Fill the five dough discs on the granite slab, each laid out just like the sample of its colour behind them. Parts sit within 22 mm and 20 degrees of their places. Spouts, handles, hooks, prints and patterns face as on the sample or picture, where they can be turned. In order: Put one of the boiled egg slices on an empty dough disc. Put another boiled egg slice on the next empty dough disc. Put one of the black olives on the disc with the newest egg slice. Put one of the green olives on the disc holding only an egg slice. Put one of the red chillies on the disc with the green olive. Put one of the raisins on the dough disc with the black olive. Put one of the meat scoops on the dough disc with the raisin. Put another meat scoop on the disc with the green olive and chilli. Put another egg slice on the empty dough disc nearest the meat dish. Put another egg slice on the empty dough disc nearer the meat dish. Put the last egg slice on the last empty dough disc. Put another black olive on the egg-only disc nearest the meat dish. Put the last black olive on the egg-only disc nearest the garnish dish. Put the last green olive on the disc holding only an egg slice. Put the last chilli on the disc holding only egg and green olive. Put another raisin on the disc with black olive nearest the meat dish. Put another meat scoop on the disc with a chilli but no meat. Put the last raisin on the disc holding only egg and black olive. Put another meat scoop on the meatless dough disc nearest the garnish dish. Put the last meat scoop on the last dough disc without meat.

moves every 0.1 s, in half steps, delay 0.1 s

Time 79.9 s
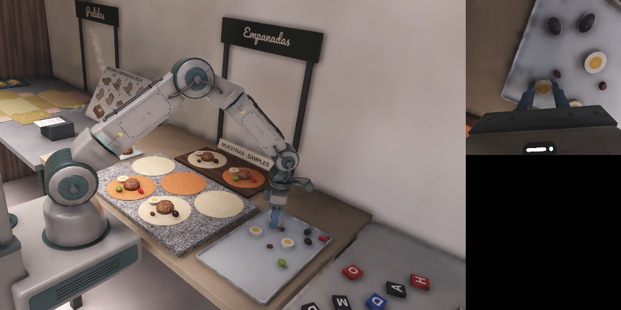C525 R548663486500600500486500401037e480551473

R500468500
R500458500
R502462499
R500472500
R500484500
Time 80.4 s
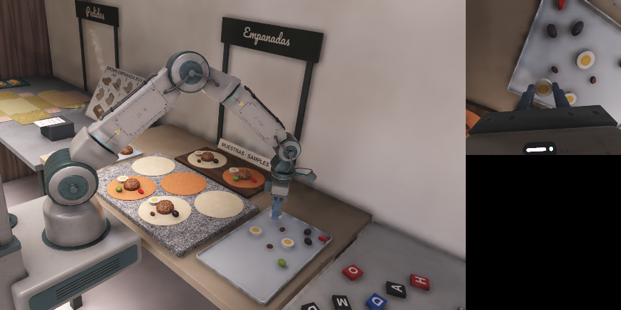C525 R548655486500600500486500401037e477547472

R500494500
hold
hold
R496496501
R489490506
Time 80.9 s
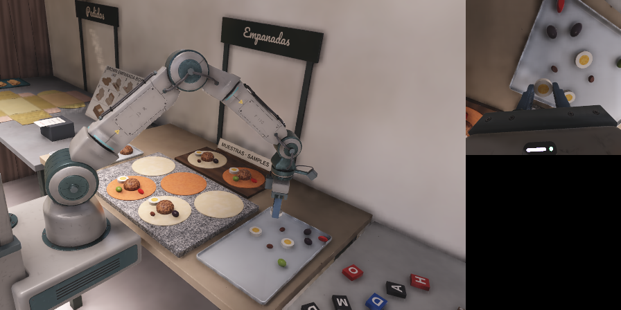C525 R548654486500600500486500401037e477547472

R474488518
R458490530
R438494546
R423496553
R415498558
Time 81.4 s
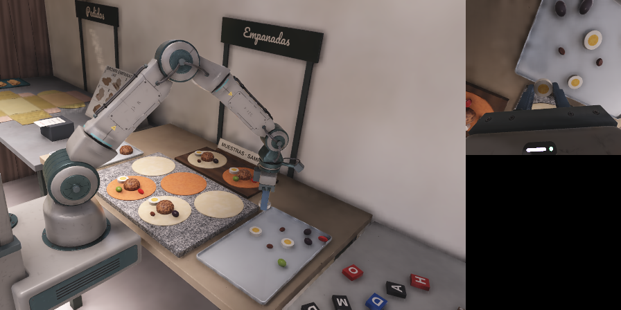C525 R535652495500600500486500401037e468541476

R413498561
R412500563
R411500561
R411500561
R411498561
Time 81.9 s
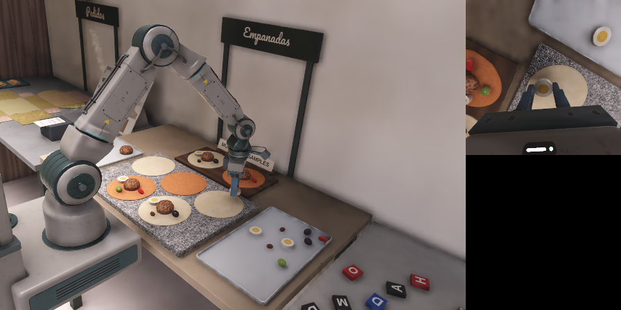C525 R511652511500600500486500401037e454534481

R411500561
R411500561
R413500561
R413498561
R411500561
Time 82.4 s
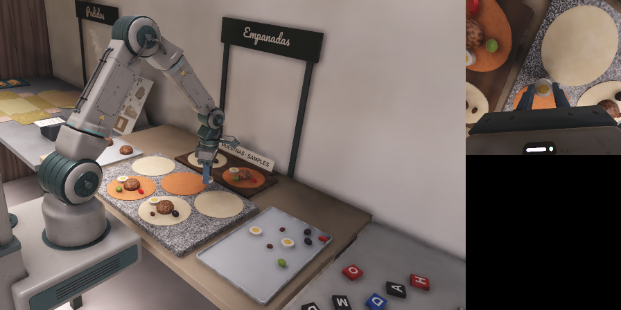C525 R487652528500600500486500401037e441532487

R411500561
R414500563
R413500561
R411500561
R411500561
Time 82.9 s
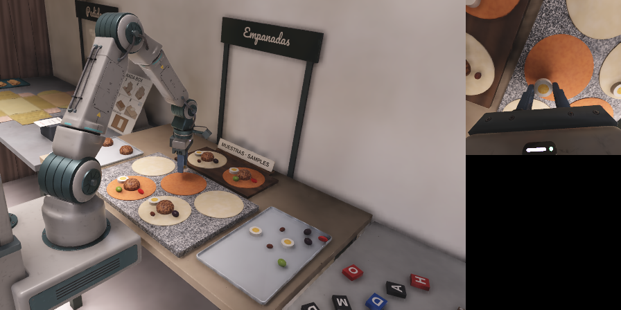C525 R463652545500600500486500401037e429532492

R411500561
R413500561
R413500561
R413502561500498500500
R420508556
